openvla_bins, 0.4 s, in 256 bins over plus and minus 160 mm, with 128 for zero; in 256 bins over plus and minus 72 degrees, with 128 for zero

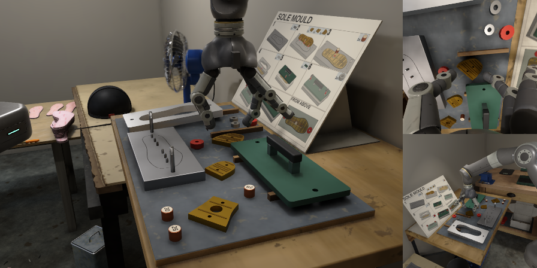R 60 -34 803, 3 93 36, 99 -8 14, 59, tips 0 -43 176, 30 122 160, 0 40 178, -30 123 159. Base. Camera 332, -3 -93 -36

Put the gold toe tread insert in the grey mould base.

129 143 133 128 128 128 99 128 128 128 128 128 128 128 128 128 128 128 128 128 128 128
